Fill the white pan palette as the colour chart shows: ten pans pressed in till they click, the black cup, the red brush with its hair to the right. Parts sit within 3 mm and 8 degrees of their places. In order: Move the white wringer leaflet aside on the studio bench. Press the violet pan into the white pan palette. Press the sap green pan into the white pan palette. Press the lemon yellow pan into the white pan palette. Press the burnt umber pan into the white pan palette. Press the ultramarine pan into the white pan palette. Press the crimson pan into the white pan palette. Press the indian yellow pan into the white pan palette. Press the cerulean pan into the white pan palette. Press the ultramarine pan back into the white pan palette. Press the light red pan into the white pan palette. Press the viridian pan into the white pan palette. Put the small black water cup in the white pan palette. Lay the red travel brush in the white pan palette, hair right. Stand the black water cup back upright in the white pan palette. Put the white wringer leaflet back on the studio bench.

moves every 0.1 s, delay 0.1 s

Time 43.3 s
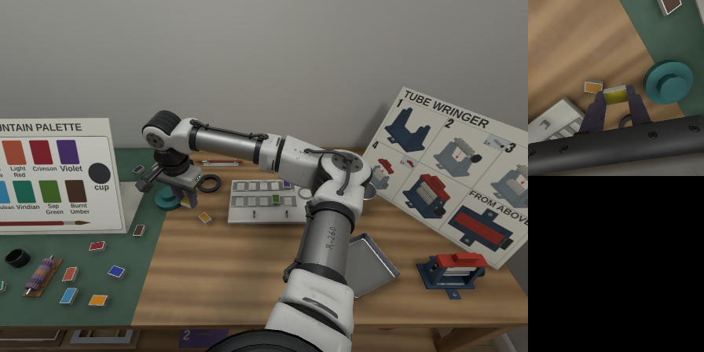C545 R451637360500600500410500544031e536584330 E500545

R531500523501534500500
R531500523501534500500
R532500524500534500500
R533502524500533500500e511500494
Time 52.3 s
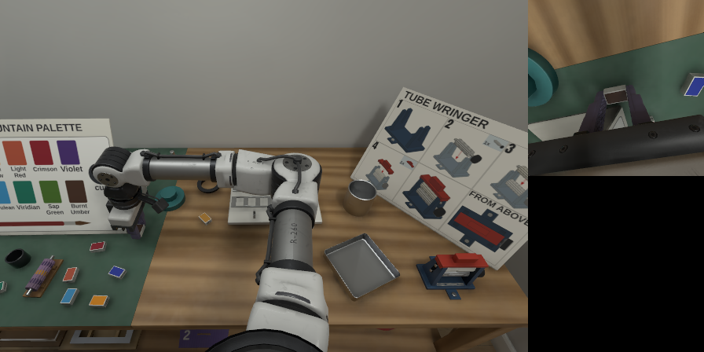C545 R418648344486599500500500400031e516590335 E500545

R535472509e532487494
R549480512e544491489
R557491513e552497483
R561496515e552499479
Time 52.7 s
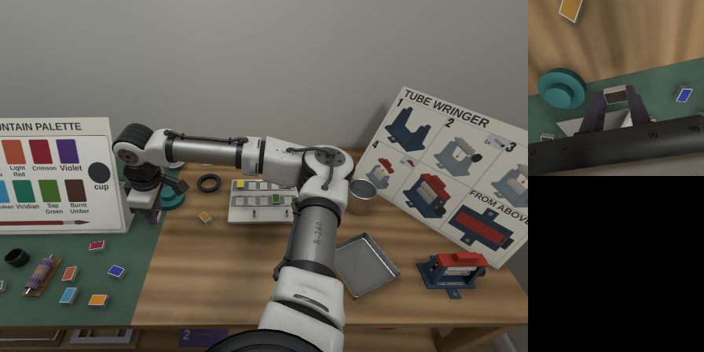C545 R434637349486599500500500400031e528584333 E500545

R562499515e550499476
R562501514e548502473
R562500515500499500500e542502472
R561500515e540501470
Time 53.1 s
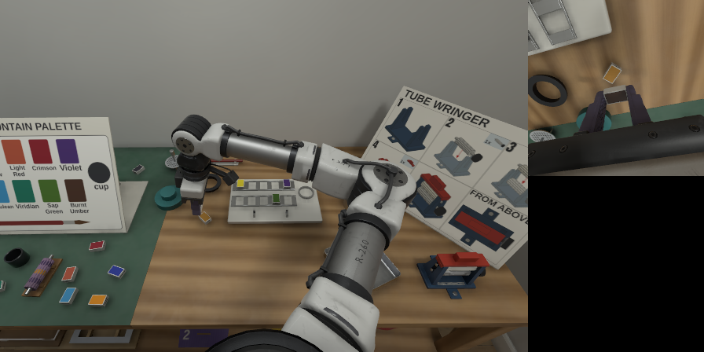C545 R461637355486599500500500400031e550584322 E500545

R561501514e535502470
R562500515e530502471
R562500515500499499500e528499471
R562501514e524498473
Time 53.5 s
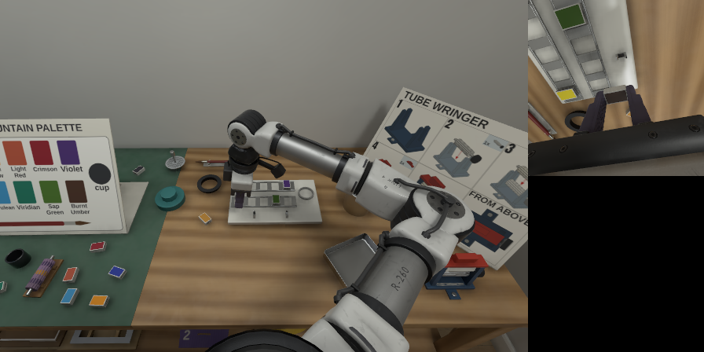C545 R487638362485599500501500400031e566586309 E500545

R561502514e520500475
R556504513e516502478
R548507512
R532513507
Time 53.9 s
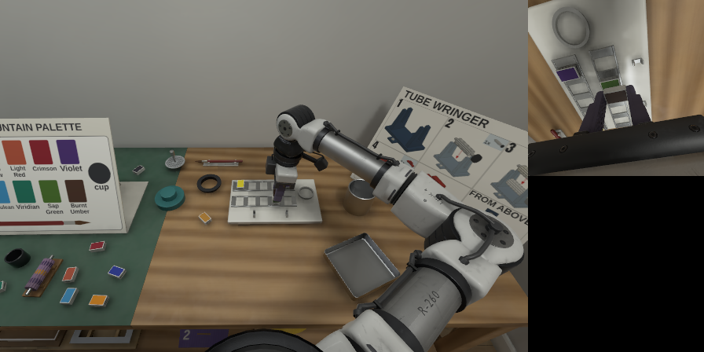C545 R511638368486599500502500400031e575586298 E500545

R516515504
R506510502
hold
hold
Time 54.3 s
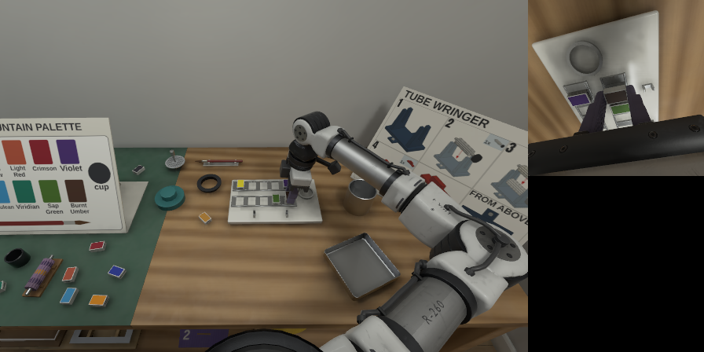C545 R518643369486599500502501400031e577589294 E500545

R499500499499500500500
hold
hold
R499502501
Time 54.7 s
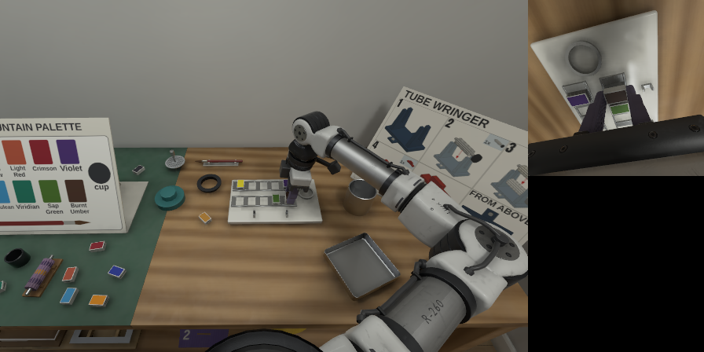C545 R518643369486599499502500400031e577589295 E500545

R497504502
R498506502
R499507500
R500507500
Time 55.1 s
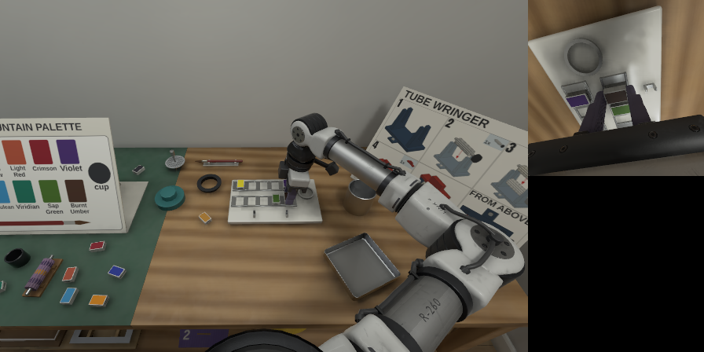C545 R517645370486599500502500400031e577589295 E500545

R501507500
R500507500
R500510500
hold
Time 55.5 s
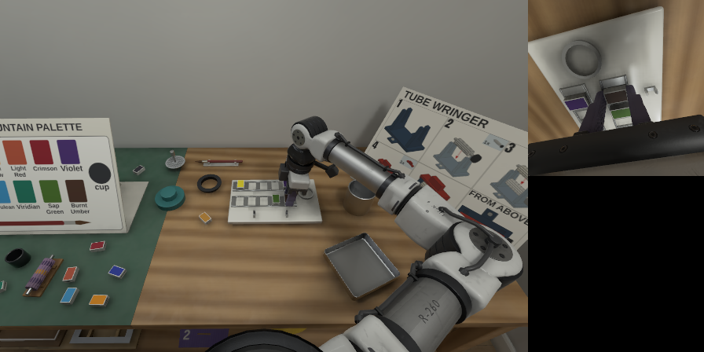C545 R517646370486599500502500400031e577591295 E500545

hold
R499506500
R499503500500500500512
hold
hold
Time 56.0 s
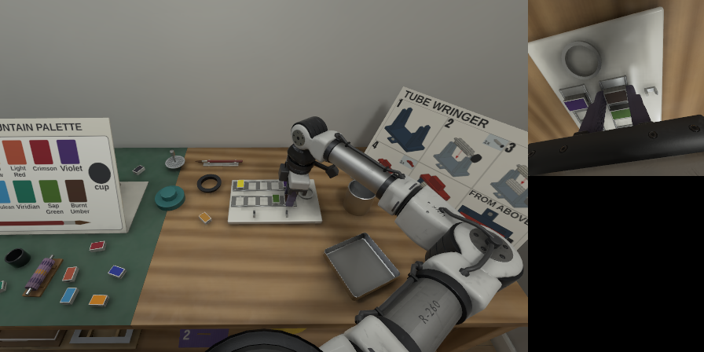C545 R517646370486599500502500400031e577591295 E500545

hold
hold
R500499500
hold
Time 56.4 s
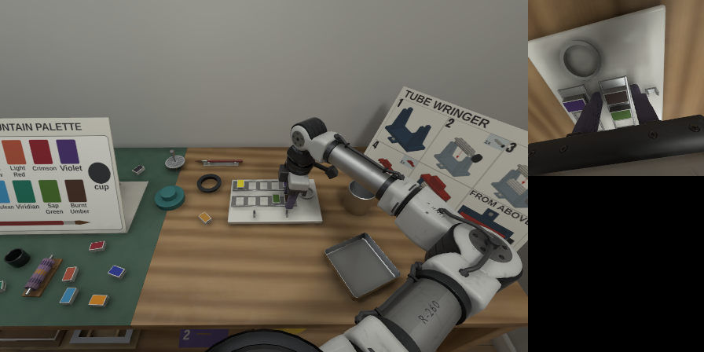C545 R517647369486599500502500400043e577591295 E500545

hold
hold
R499490500500501500500e500490502
R494481498500502500503
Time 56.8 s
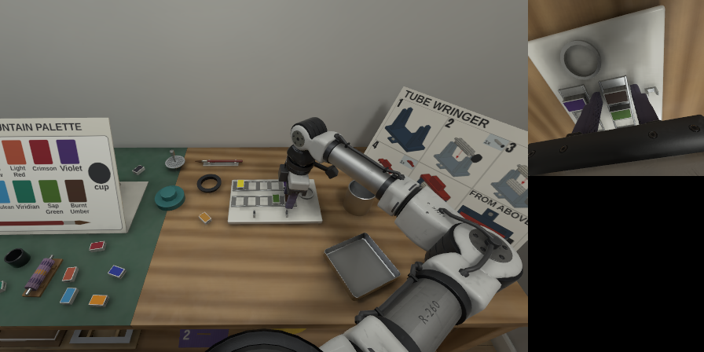C545 R517646369486599500502500400043e577591295 E500545

R480479490500508499500
R465484483500514499500
R453489478500520499500e493494511
R447495475500524499500e488494517
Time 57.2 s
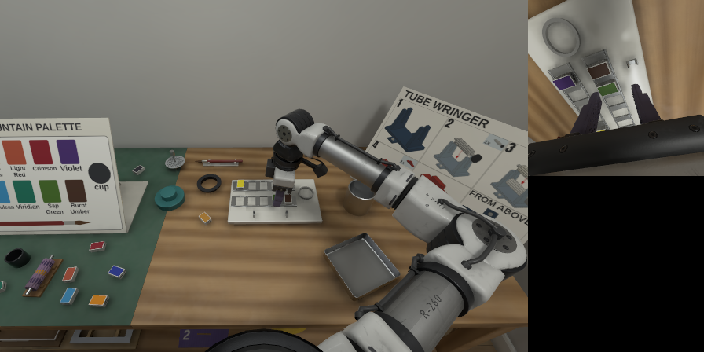C545 R507639364487599502487500401046e576587296 E500545

R445499473499528498500e484495522
R445500473499530498500e480494526
R445500473499532499500e475495529
R445500472499533499500e467497533
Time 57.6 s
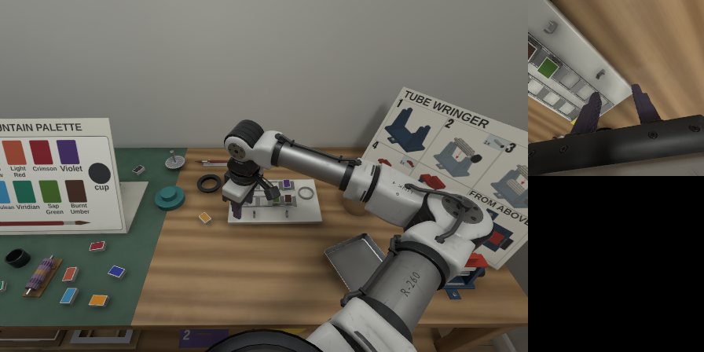C545 R483638353492600506448501415046e569584305 E500545

R445500472498533499500e461498535
R445500473498534500500e457499534
R446500472498534500500e454500532
R445500471498533500500e450501530
